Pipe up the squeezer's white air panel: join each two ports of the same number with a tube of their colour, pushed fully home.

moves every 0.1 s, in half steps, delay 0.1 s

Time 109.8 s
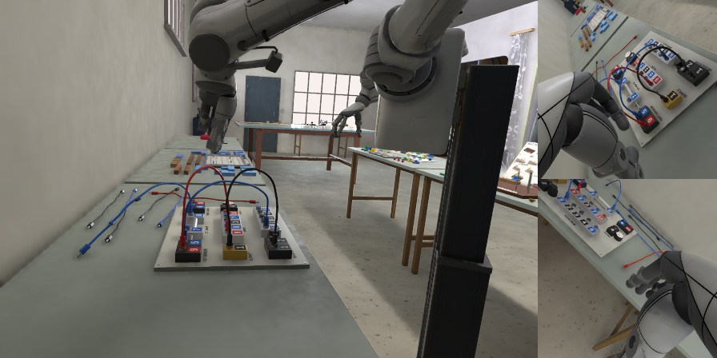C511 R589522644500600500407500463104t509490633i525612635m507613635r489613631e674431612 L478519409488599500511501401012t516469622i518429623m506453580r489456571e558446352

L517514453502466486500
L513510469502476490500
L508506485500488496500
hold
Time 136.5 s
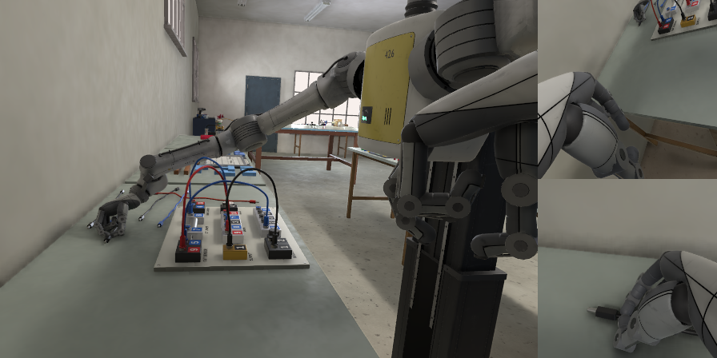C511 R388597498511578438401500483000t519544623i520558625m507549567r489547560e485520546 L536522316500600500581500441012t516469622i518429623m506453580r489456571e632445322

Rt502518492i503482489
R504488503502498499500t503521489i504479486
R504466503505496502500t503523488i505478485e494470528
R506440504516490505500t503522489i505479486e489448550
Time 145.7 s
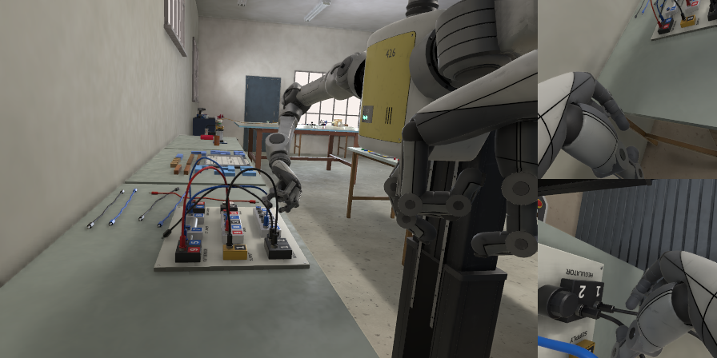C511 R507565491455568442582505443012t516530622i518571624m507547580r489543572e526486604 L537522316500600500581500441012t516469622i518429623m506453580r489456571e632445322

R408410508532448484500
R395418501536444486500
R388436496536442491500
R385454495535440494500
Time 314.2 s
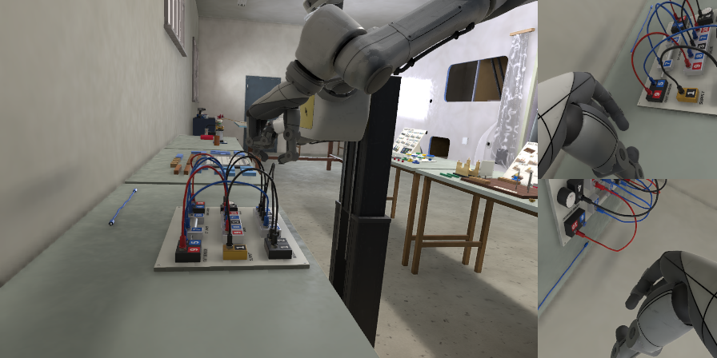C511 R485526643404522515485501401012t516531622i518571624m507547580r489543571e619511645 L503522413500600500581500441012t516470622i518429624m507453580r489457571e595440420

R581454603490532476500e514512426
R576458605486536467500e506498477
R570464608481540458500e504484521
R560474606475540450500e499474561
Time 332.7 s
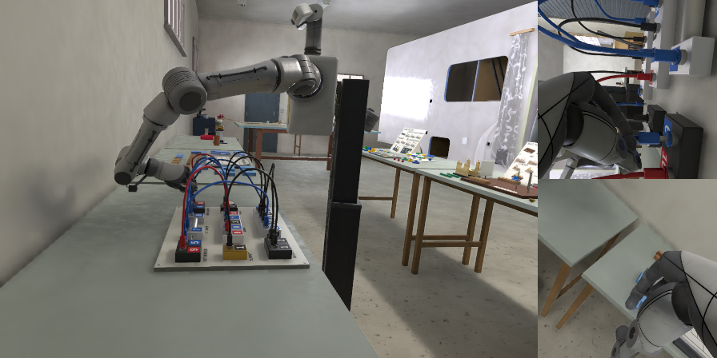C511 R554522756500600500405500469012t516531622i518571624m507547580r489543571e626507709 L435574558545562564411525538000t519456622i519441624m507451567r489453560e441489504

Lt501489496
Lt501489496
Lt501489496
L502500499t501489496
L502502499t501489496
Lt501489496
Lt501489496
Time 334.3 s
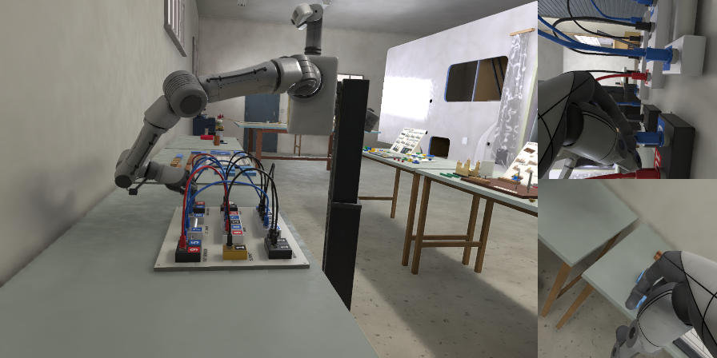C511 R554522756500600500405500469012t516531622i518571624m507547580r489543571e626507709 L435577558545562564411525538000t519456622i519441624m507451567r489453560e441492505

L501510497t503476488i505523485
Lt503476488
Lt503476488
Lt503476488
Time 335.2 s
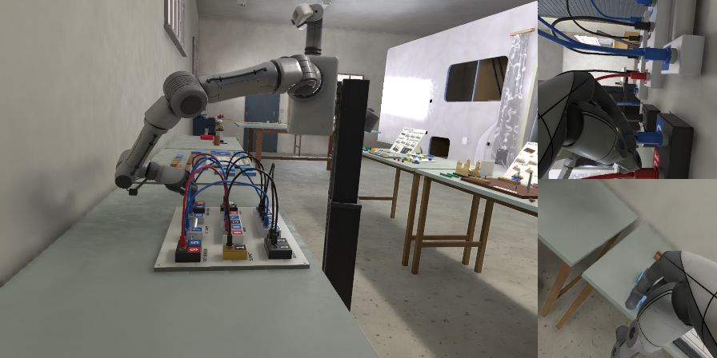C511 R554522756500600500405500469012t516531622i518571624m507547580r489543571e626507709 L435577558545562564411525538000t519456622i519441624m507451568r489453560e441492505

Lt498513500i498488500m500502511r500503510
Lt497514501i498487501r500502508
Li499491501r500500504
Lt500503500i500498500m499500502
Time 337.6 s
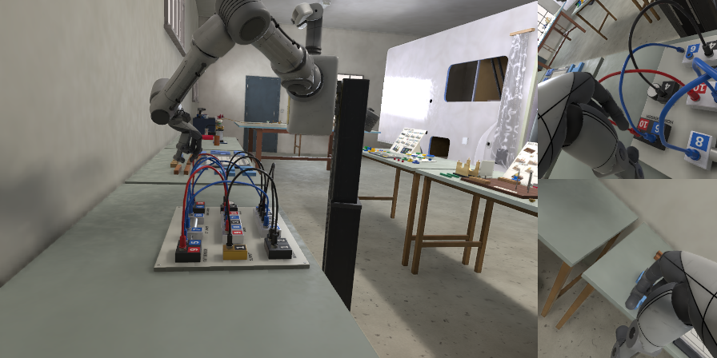C511 R554522756500600500405500469012t516531622i518571624m507547580r489543571e626507709 L437543532485599508454500411012t516469622i518429624m507453580r489456572e486446466

L545448394496440488500
L547448389497440490500
L547452389499438489500
L543456395502440490500
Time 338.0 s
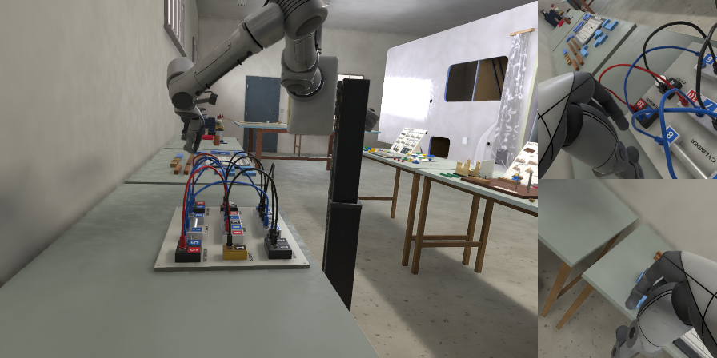C511 R554522756500600500405500469012t516531622i518571624m507547580r489543571e626507709 L446532510492600499499499400012t516469622i518429624m507453580r489456572e518444460

L538462407503444492500e605504512
L531472424501450493500e588502514
L524480441502456495500e565502514
L520490459503462496500
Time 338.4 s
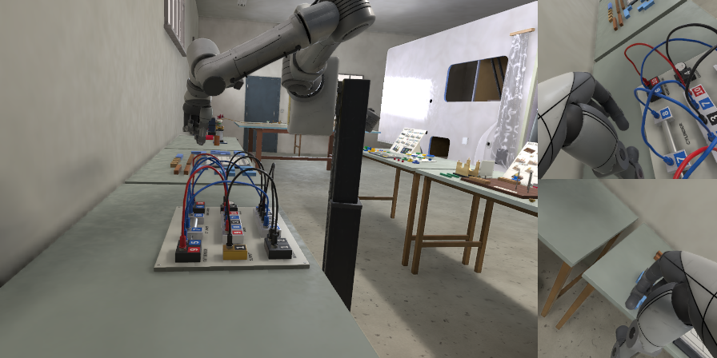C511 R555522756500600500405500469012t516531622i518571624m507547580r489543571e626507709 L455523489498600499541500409012t516469622i518429624m507453580r489456572e542444462

L512498476501470497500
L508502489499478498500
hold
L500500500
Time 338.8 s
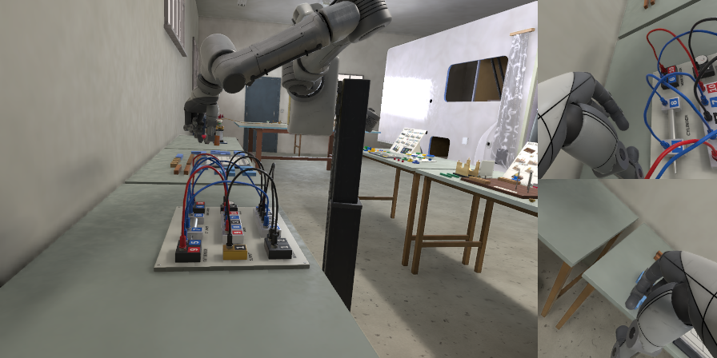C511 R555522756500600500405500469012t516531622i518571624m507547580r489543571e626507709 L459522483500600500561500421012t516469622i518429624m507453580r489456572e550443464

hold
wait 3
L496500502
L496500504
hold
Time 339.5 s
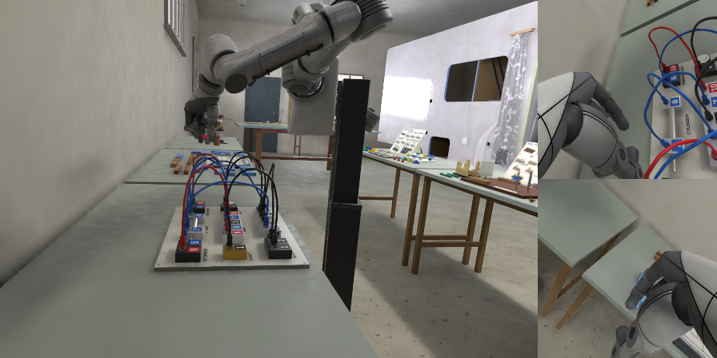C511 R555522756500600500405500469012t516531622i518571624m507547580r489543571e626507709 L459522483500600500561500421012t516469622i518429624m507453580r489456572e550443464

hold
hold
B499502501
B497509505
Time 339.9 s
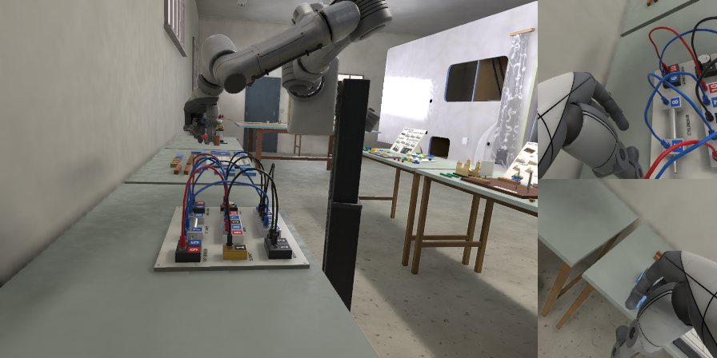C511 R555522756500600500405500469012t516531622i518571624m507547580r489543571e626507709 L458522483500600500561500421012t516469622i518429624m507453580r489456572e550443464

L499500498 B492519511
B488530516
B484540521
B480548526
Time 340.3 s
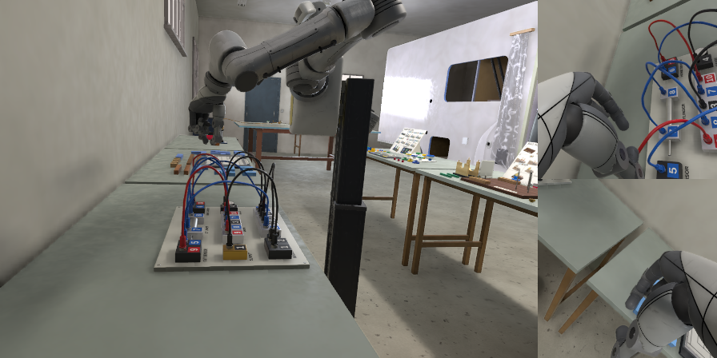C511 R551523747500600500406500466012t516531622i518571624m507547580r489543571e625507703 L465522471500600499564499423012t516469622i518429624m507453580r489456572e556443456

B477553530
B475557532
B474560533
B474560533
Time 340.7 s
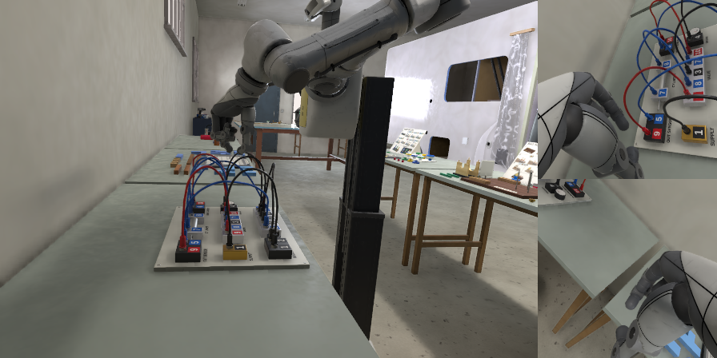C511 R546522721500600500409500457012t516531622i518571624m507547580r489543571e623507686 L486523438500600500571500430012t516469622i518429624m507453580r489456572e576443434

B475559533
B477555531
B480549527
B482542523
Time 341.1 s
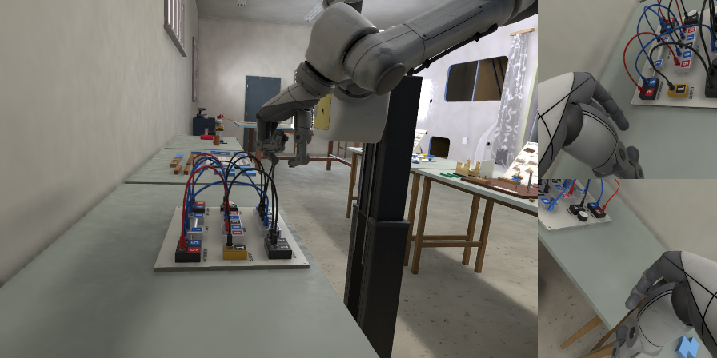C511 R544522693500600501414500449012t516531622i518571624m507547580r489543571e623507666 L511523406500600500577500437012t516469622i518429624m507453580r489456572e601443411

B486533519
B490523513
B495513507
hold
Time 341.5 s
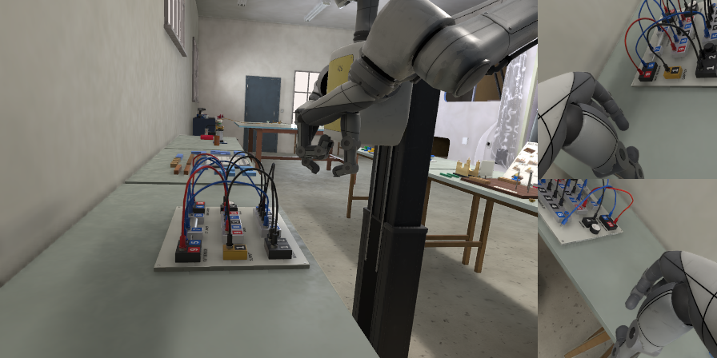C511 R544522679500600501417500445012t516531622i518571624m507547580r489543571e624507655 L525523391500600500581500441012t516469622i518429624m507453580r489456572e617443399

hold
hold
hold
hold
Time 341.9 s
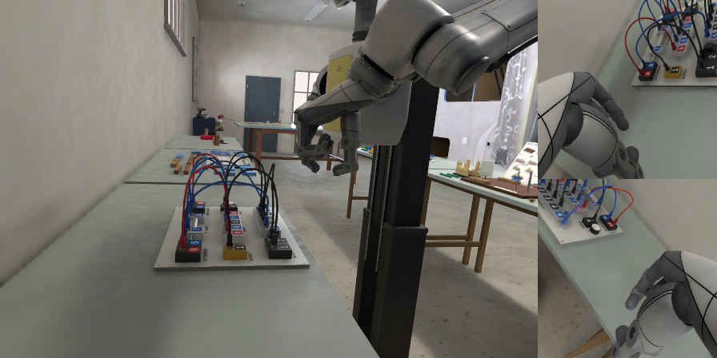C511 R543522680500600500417500445012t516531622i518571624m507547580r489543571e624507654 L524522391500600500581500441012t516469622i518429624m507453580r489456572e618443398

R493496477503490501500
R482498455504480503500
R469504435504472504500
R463512418504464504500
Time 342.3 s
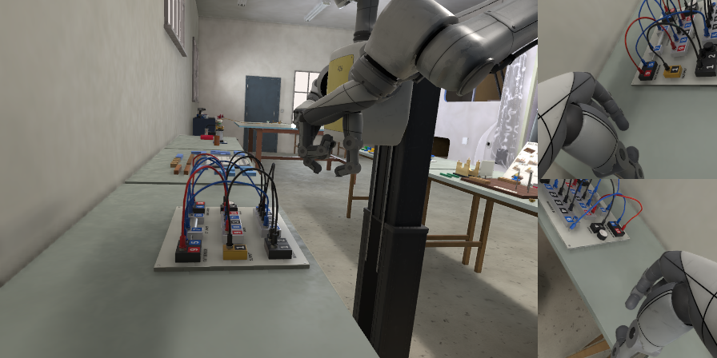C511 R541522673499600502422500437012t516531622i518571624m507547580r489543571e624507654 L525522391500600500581500441012t516469622i518429624m507453580r489456572e618443398

R458524400505458506500e473536505
R455534388504456507500e466546504
R455544384502456508500e461550502
R456552386502458508500e457552499
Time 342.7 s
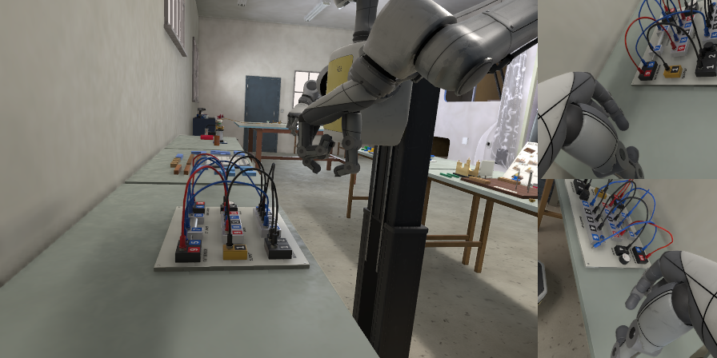C511 R531528651493600506445501416012t516531622i518571624m507547580r489543571e619514655 L525522391500600500581500441012t516469622i518429624m507453580r489456572e618443398

R457560387502460508500e453556497
R458564391500462509500e450558494
R461568392500462509500e446560491
R462570394500464509500e442562487
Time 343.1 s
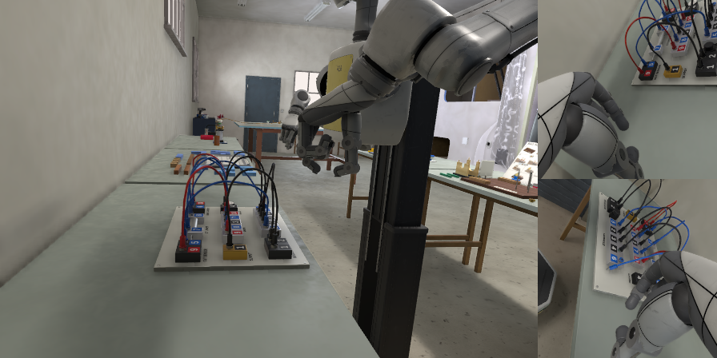C511 R522541627486599505472501404012t516531622i518571624m507547580r489543571e609525655 L524523391500600500581500441012t516469622i518429624m507453580r489456572e618443398

R462568394498464510500e441564481
R462568394499464512500e441564472
R464568393498464514500e445562463
R466566392497466517500e453560456
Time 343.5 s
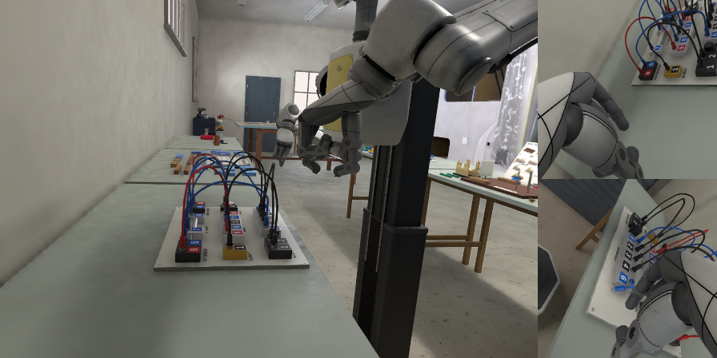C511 R514556604478597502498501400012t516531622i518571624m507547580r489543571e596538651 L524523391500600500581500441012t516469622i518429624m507453580r489456572e618443398

R469560395496468522500
R473554402494470528500
R478546412489474532500
R484542425489478535500
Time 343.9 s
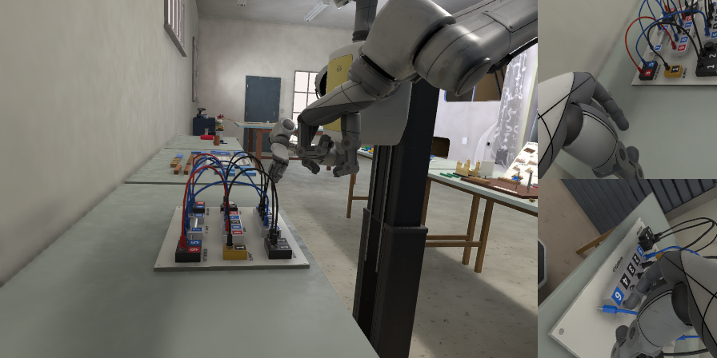C511 R506568581462592493521501402012t516531622i518571624m507547580r489543571e588550641 L524523390500600500581500441012t516469622i518429624m507453580r489456572e618443398

R485542445492484529500
R484544463494490519500
R484540481496496509500
R487530491497498504500
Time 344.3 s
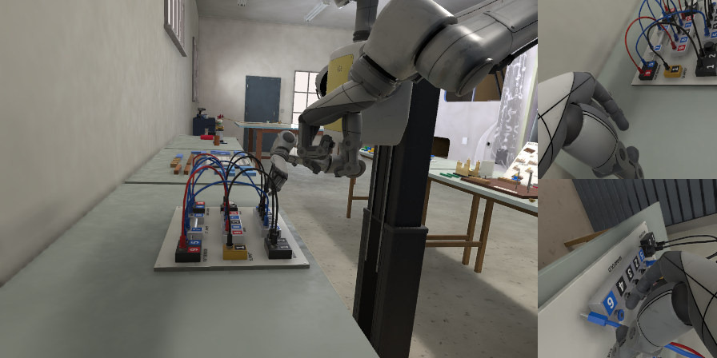C511 R502577570447583483531500405012t516531622i518571624m507547580r489543571e593553632 L524523390500600500581500441012t516469622i518429624m507453580r489456572e618443398

R494516496
hold
R501500502
hold
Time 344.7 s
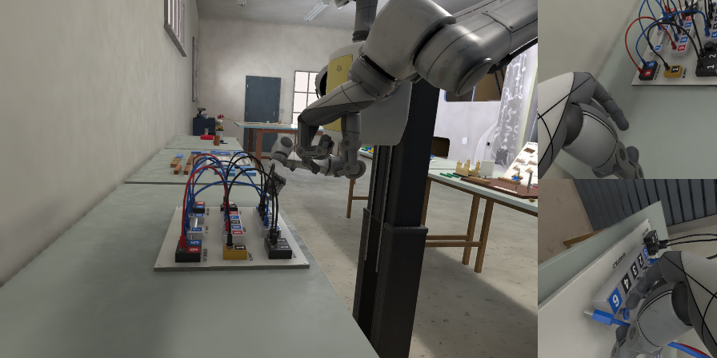C511 R501580569447583483531500405012t516531622i518571624m507547580r489543571e593554630 L524523391500600500581500441012t516469622i518429624m507453580r489456572e618443398

hold
hold
hold
R502498504
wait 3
R497506499499500498500
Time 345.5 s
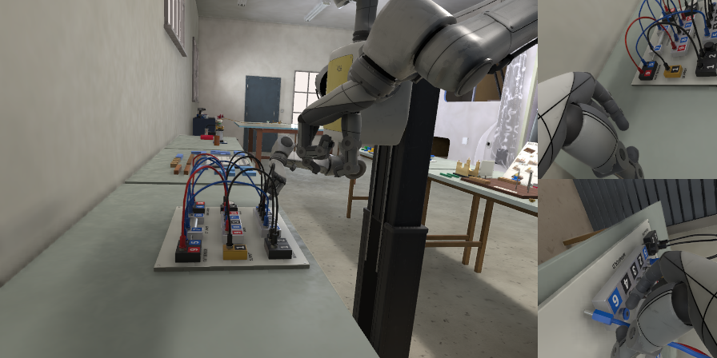C511 R501580569447583483531500405012t516531622i518571624m507547580r489543571e593553630 L524523391500600500581500441012t516469622i518429624m507453580r489456572e618443398

R493512495500500496500
R490512494
R489512496499502498500t500502500i500498500
R490510498t500503499i500497499
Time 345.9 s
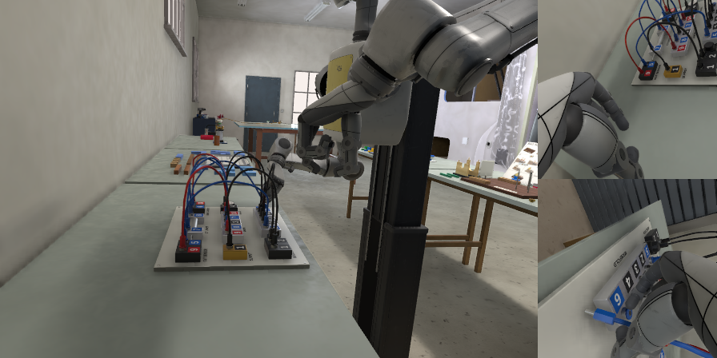C511 R499582568448584483531499405012t516531622i518571624m507547580r489543571e590555630 L524523391500600500581500441012t516469622i518429624m507453580r489456572e618443398

R491508500t501511497i501490496m500500498r500500498
Rt500502500i500498500m500501500r501500500
Rt500506498i501494498m500501499r500500499
Rt500498502i500502502m500500502r500500501
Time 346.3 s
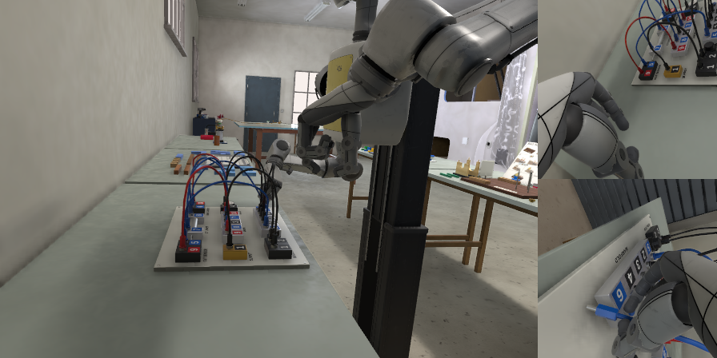C511 R498584567449584483531499405003t518537621i519566623m507547579r489543570e589556629 L524523391500600500581500441012t516469622i518429624m507453580r489456572e618443398

Rt500502501i500498501m500500501
Rt500502502i500498502
Rt501504500i500496500
Rt501505500i500495500
Rt501505500i500495500
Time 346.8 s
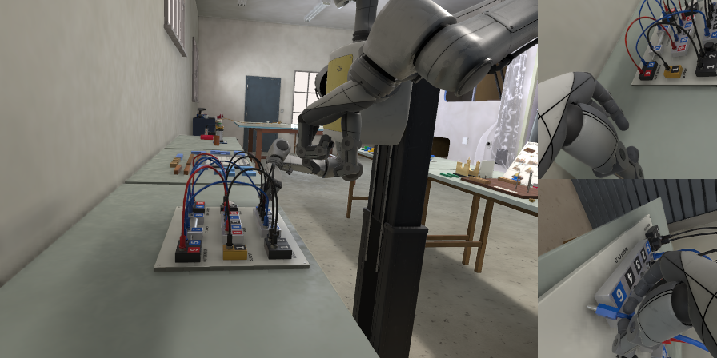C511 R498584567448584483530499405000t518540623i519563624m507547580r489543571e589556629 L524523391500600500581500441012t516469622i518429624m507453580r489456572e618443398

Rt501505500i501495500
Rt501506499i501494499
Rt501503499i501497499
Rt502513494i502488493m500500499r500500499
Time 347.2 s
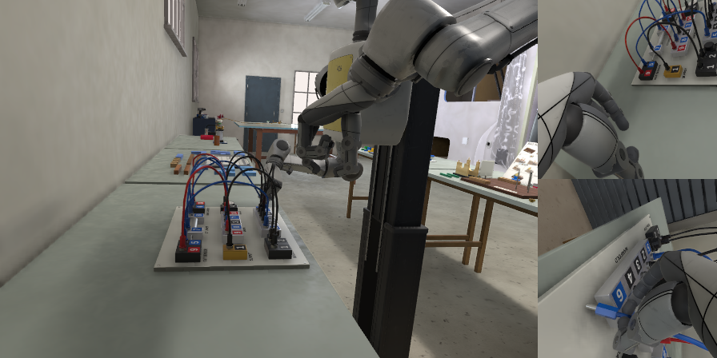C511 R498584567448584483530499405000t518542624i519561625m507547580r489543571e589556629 L524523391500600500581500441012t516469622i518429624m507453580r489456572e618443398

Rt503522489i504479487m500500496r500500497
Rt504528485i506474482
Rt504528485m500500497r500500497
Rt504527485i506475483m500500497r500500497
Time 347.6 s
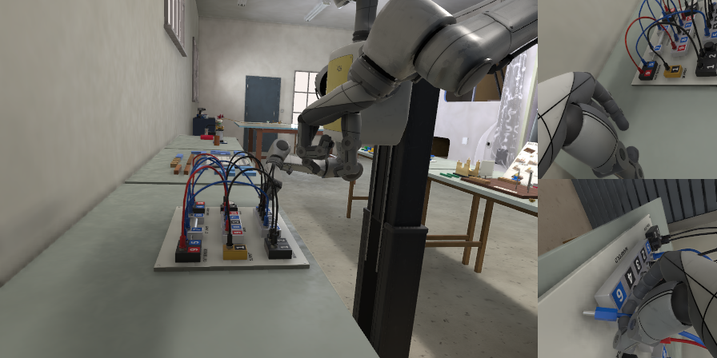C511 R498584567448584483530499405000t518543623i519560624m507547577r489543569e589556629 L524523391500600500581500441012t516469622i518429624m507453580r489456572e618443398

Rt504527486m500500497r500500497
Rt504527486m500500497r500501497
Rt504527486m500500497r500501497
R501496502t504527486m500500497r500501497
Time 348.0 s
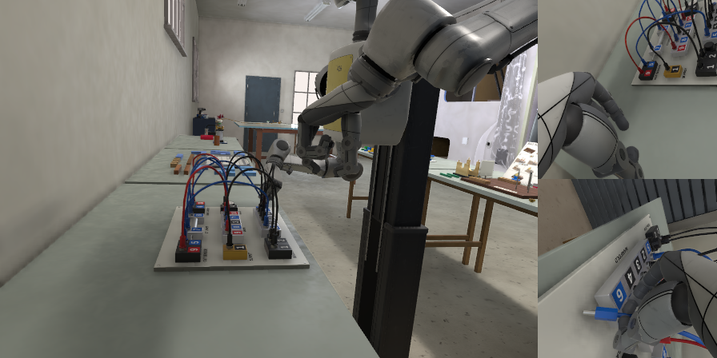C511 R498584567448584483530499405000t518543623i519560624m507547573r489544564e589556629 L524523391500600500581500441012t516469622i518429624m507453580r489456572e618443398

R508480503498500501500t504527486m500500497r500501497
R516462501496502504500t504527486m500501497
R518452500491504513500t504527486r500501498
R515448495485506523500t504527486r500502499
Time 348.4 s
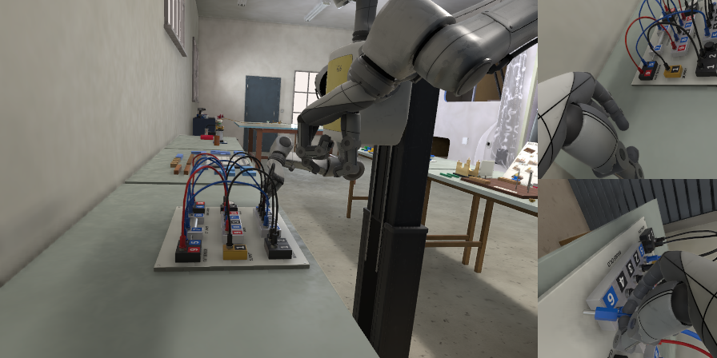C511 R499578567446582481529498404000t518543623i519560624m507548569r489545561e591555629 L524523391500600500581500441012t516469622i518429624m507453580r489456572e618443398

R508456489479508529500t504527486m500501499
R500466487476510532500t504527486
R495470485475510535500t504527486
R489466483476508532500t504527486
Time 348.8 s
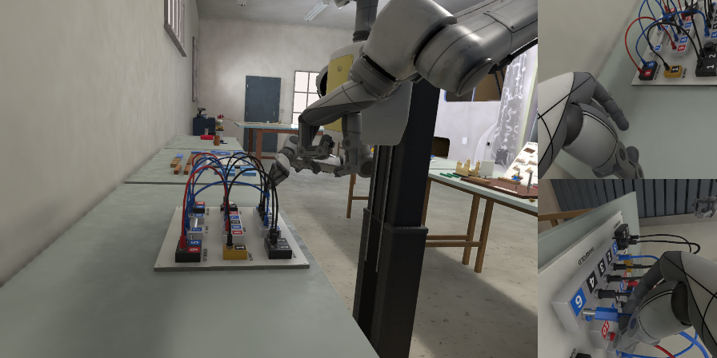C511 R500569564429565474525489404000t518543623i519560624m507549567r489547560e604550624 L524523391500600500581500441012t516469622i518429624m507453580r489456572e618443398

R483456484477500525500t504527486
R479452486478490518500t504527486
R479480486483484511500t504527486
R482518487490486507500t504527486
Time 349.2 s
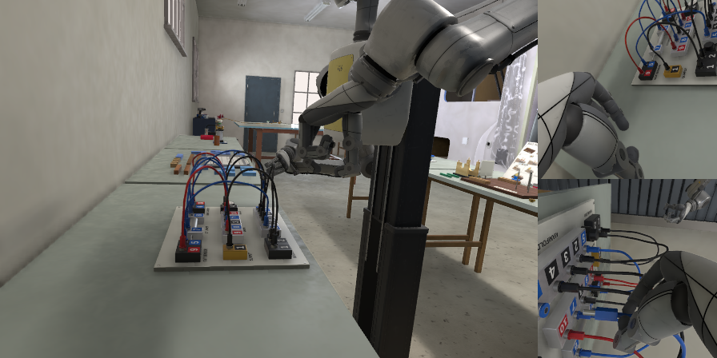C511 R496559560420547462530478407000t518543623i519560624m507549567r489547560e608550619 L525523390500600500581500441012t516469622i518429624m507453580r489456572e618443398

R488540490496492504500t504527486e487514482
R496544496t504527486
R502538499t504527486
R501530502t504527486
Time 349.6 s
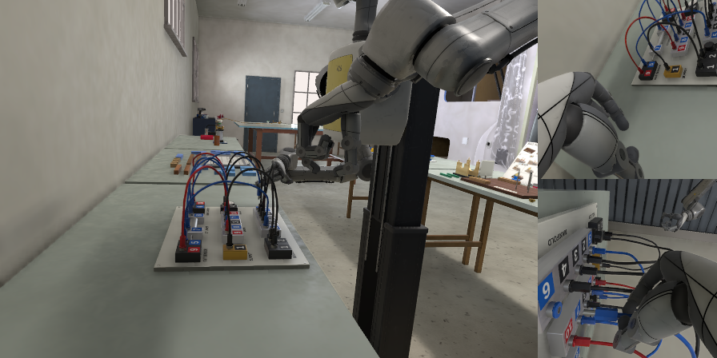C511 R494567558421544457536476410000t518543623i519560624m507549567r489547560e604553617 L524523390500600500581500441012t516469622i518429624m507453580r489456572e618443398

R501516502t504527486
Rt504527486
Rt504527486
Rt504527486
R500500504t504527486
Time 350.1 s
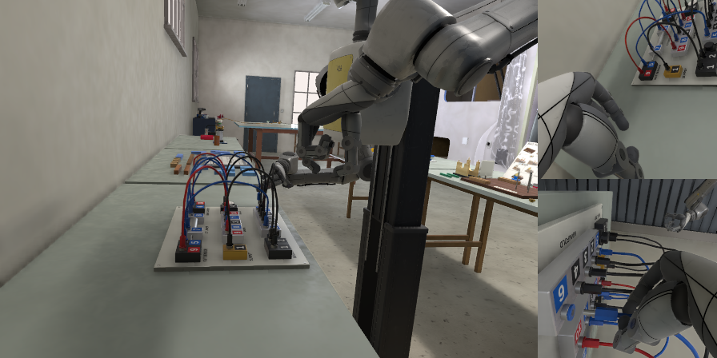C511 R494570558421544457536476410000t518543623i519560624m507549567r489547560e605553616 L524523391500600500581500441012t516469622i518429624m507453580r489456572e618443398

R500506504499500498500t504527486
R499510503t504527486
R499510503t504527486
R499508503t504527486
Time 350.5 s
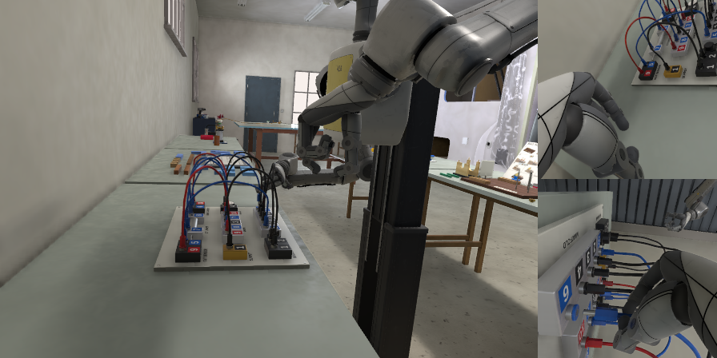C511 R494571558422545457535475410000t518543623i519560624m507549567r489547560e604553616 L524523391500600500581500441012t516469622i518429624m507453580r489456572e618443398

R501506502t504527486
R501504502t504527486
R501506502t504527486
R499508503t504527486e497498513
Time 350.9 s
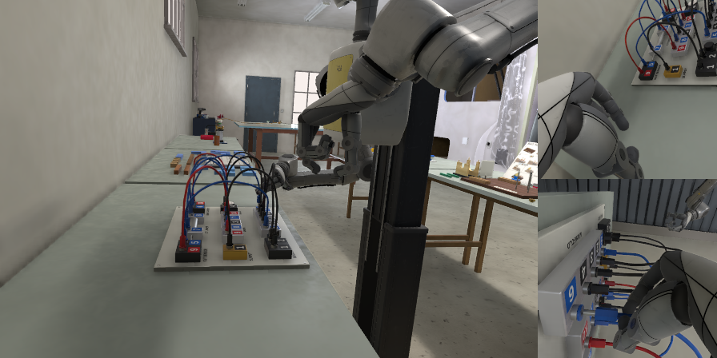C511 R494573558422545457535475410000t518543623i519560624m507549567r489547560e604553616 L524523391500600500581500441012t516469622i518429624m507453580r489456572e618443398

Rt504527486e496498515
Rt504527486
Rt504527486
Rt504527486
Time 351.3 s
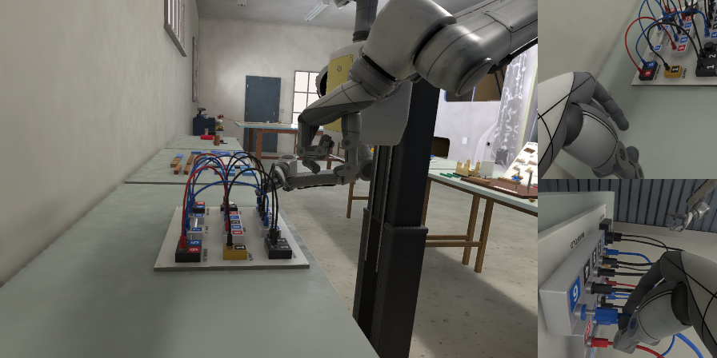C511 R493574558422545457535475410000t518543623i519560624m507549567r489547560e604553617 L524523391500600500581500441012t516469622i518429624m507453580r489456572e618443398

R501500502t504527486
R501506502t504527486
R501512502t504527486
R501514502t504527486
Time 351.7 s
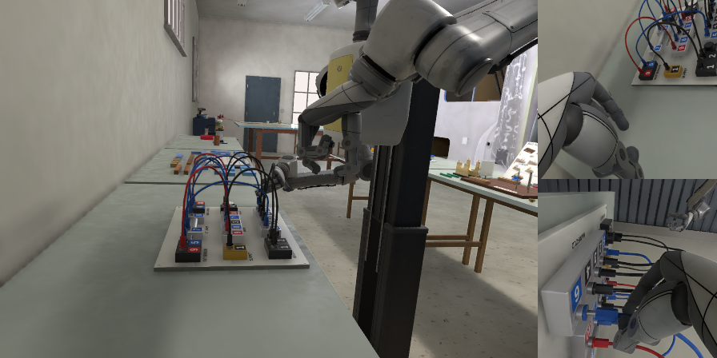C511 R494574558422545457535475410000t518543623i519560624m507549567r489547560e604553617 L524523390500600500581500441012t516469622i518429624m507453580r489456572e618443398

R501516502t504527486
R499516503t504527486
R499518503t503527486
Rt503527486
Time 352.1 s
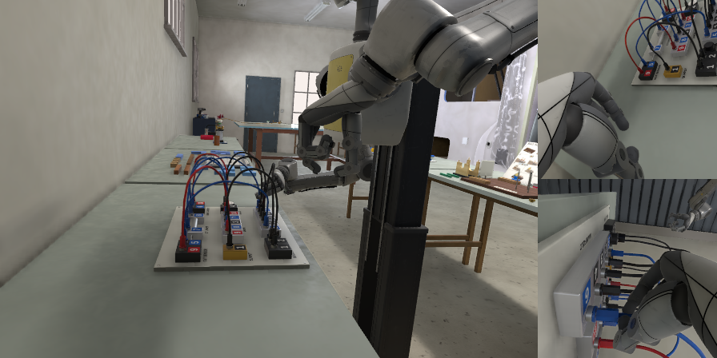C511 R494577558422545457535475410000t518543622i519560624m507549567r489547560e604553617 L524523391500600500581500441012t516469622i518429624m507453580r489456572e618443398

Rt503527486
Rt503527486
Rt503527486
Rt503527486
R501500502t503527486
R501494502t503526487i505475484
R501494502t502518492i504483490m500499503r500498502
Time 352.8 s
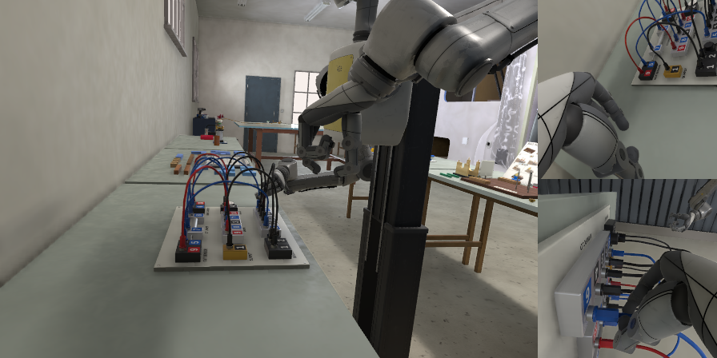C511 R494577558422545457535475410000t518543622i519560624m507549567r489547560e604553617 L524523391500600500581500441012t516469622i518429624m507453580r489456572e618443398

Rt500502498i501498497m500498508r500499505
Rt498490500i499509500m500499507r500497509
Rt498488500i499511500r500498508
Rt498487500i498511500m500500502
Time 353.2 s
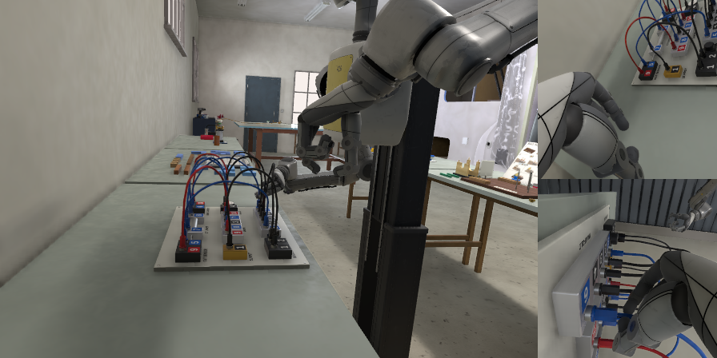C511 R494576558422545457535475410002t518538622i519565623m507547575r489544567e604553617 L524523391500600500581500441012t516469622i518429624m507453580r489456572e618443398

Rt499495500i499504500m500500505r500500503
hold
R502498504t500498500i500502500
R517488512t499495500i499506500
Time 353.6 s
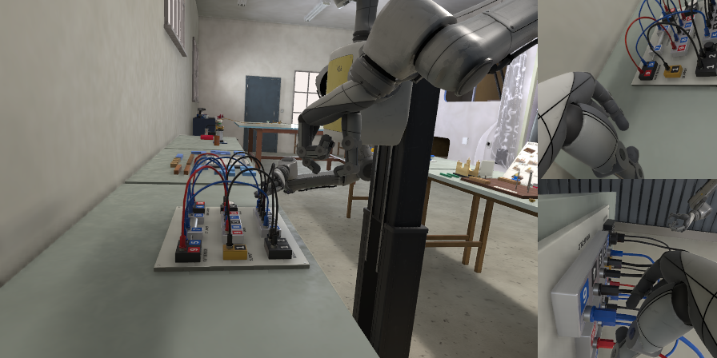C511 R494576558422545457535475410014t516530622i518572623m507547579r489544571e604553617 L524523391500600500581500441012t516469622i518429624m507453580r489456572e618443398

R535474520t499491500i499509500
R544452520499500498500t499491500i499509500
R541428520e538466521
R522408525e518476531
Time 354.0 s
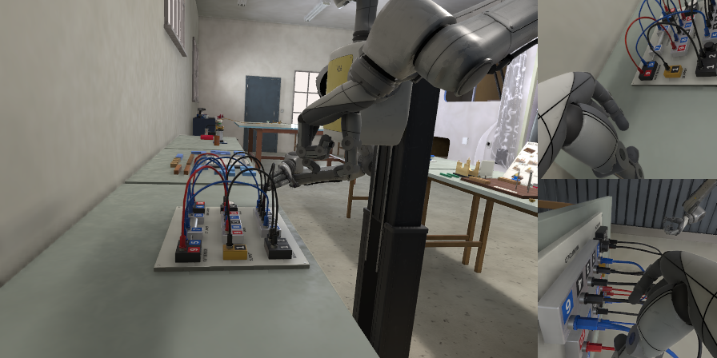C511 R501568561422546457535475410028t515520622i517582623m507547580r489544572e610548619 L524523391500600500581500441012t516469622i518429624m507453580r489456572e618443398

R504400534499498503500e497482544
R513412561496498506500e514468545
R533430587496498509500e543446536
R539452595e550442528
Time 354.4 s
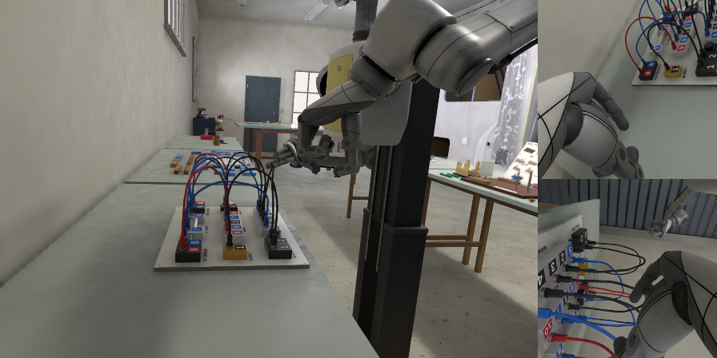C511 R505549571422544456536475410030t514519622i516583623m507547580r489544572e614542628 L524523391500600500581500441012t516469622i518429624m507453580r489456572e618443398

R532470589e539448523
R521486581500502500500e526460520
R511496571501502497500e518470518
R506502555502502495500
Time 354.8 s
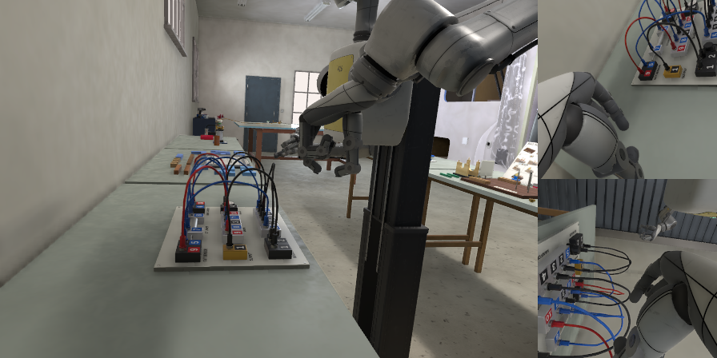C511 R512543589421543455537475411030t514519622i516583623m507547580r489544572e622530634 L525523391500600500581500441012t516469622i518429624m507453580r489456572e618443398

R502504539
R500504522
R500502509500502500500
hold
